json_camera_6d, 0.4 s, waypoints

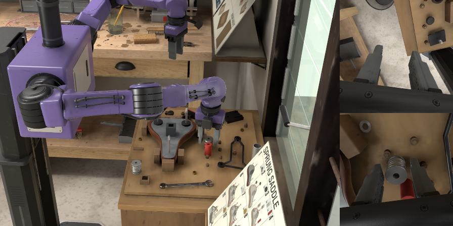R 137 98 1640, -1 85 53, 95 18 -27, 44. L 24 -232 1800, -1 85 53, -49 46 -74, 44. Base. Camera 1793, 1 -85 -53
{"right": {"position": [0.137, 0.098, 1.640], "rotation": [0.324, -0.499, 0.804, 0.946, 0.175, -0.273], "gripper": 0.044}, "left": {"position": [0.024, -0.232, 1.800], "rotation": [0.873, 0.266, -0.408, -0.487, 0.461, -0.742], "gripper": 0.044}, "base": [0.000, 0.000, 0.000]}

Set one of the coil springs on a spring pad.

{"right": {"position": [0.137, 0.100, 1.642], "rotation": [0.324, -0.498, 0.804, 0.946, 0.176, -0.271], "gripper": 0.025}, "left": {"position": [0.023, -0.232, 1.800], "rotation": [0.873, 0.266, -0.408, -0.487, 0.461, -0.742], "gripper": 0.044}, "base": [0.000, 0.000, 0.000]}
